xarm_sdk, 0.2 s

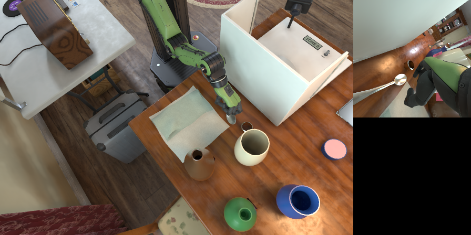R 695 -244 65, 8 -32 -94, 97 23 0, 21, tips 17 22 106, 17 72 108, 6 43 75, -10 40 67. Camera 950 -541 983, -37 12 -92, 61 78 -14
arm.set_servo_cartesian([695.2, -244.1, 65.4, 179.9, 19.4, 103.5])
arm.set_gripper_position(184)
arm.move_thumb(17.0, 21.8, 106.4)
arm.move_index(17.1, 71.8, 108.1)
arm.move_middle(5.8, 43.4, 74.7)
arm.move_ring(-9.9, 40.2, 66.5)

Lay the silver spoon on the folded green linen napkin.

arm.set_servo_cartesian([691.5, -237.9, 62.1, 179.8, 25.1, 111.0])
arm.move_thumb(16.4, 21.3, 105.9)
arm.move_index(17.1, 72.0, 108.2)
arm.move_middle(5.8, 43.4, 74.8)
arm.move_ring(-9.9, 40.0, 66.2)
